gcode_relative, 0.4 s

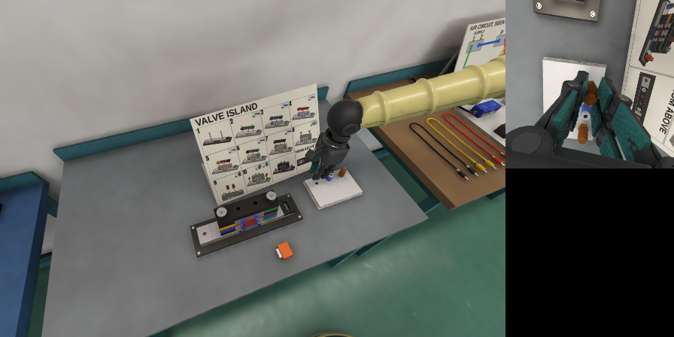R 558 -496 937, 1 1 -100, 69 -73 0, 16. Base. Camera 527 -21 1544, 30 -49 -82, -85 -53 2

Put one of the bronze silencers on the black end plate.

G91 G1 X29.4 Y66.8 Z62.4 A-0.6 B0.1 C39.7 S0.0
